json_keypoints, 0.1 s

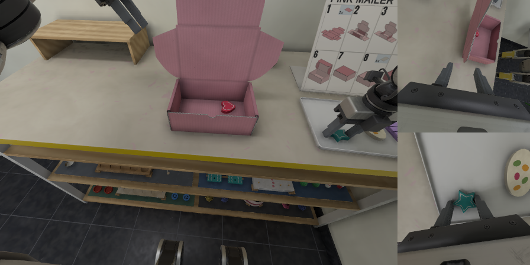R 445 -363 17, 14 0 -99, 2 -100 0, 50. L 598 209 225, -5 -57 -82, -100 -3 9, 50. Base. Head 5 50. Camera 117 7 371, 64 6 -77, 9 -100 0
{"right": {"points": [428.0, -362.9, 136.1, 444.0, -327.7, 17.3, 445.3, -397.4, 17.3]}, "left": {"points": [604.9, 277.5, 323.0, 563.5, 208.1, 227.7, 633.2, 210.3, 221.5]}, "base": [0.0, 0.0, 0.000], "head": [0.088, 0.872]}

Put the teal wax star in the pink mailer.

{"right": {"points": [428.1, -363.1, 135.1, 444.0, -329.4, 16.3, 445.2, -396.1, 16.3]}, "left": {"points": [604.9, 277.2, 323.1, 563.5, 207.8, 227.8, 633.1, 210.0, 221.6]}, "base": [0.2, 0.0, 0.000], "head": [0.090, 0.870]}
